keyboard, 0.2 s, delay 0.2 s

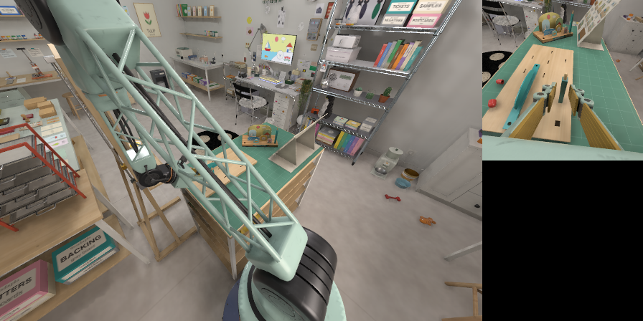R -171 661 608, 54 64 54, 71 0 -71, 35. Camera 770, 0 67 74, 100 0 0

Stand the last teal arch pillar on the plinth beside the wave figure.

> d1 f4 w2 x11
